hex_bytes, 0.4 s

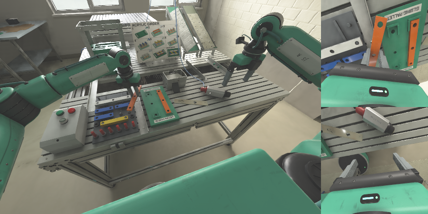R 350 301 442, 0 100 0, 95 -1 30, 110. L -144 413 476, 14 99 2, 98 -13 -15, 25. Camera 483, 0 74 68, 100 0 0

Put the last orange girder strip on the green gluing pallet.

8008008008008008000007D8AC789978386849FFFF
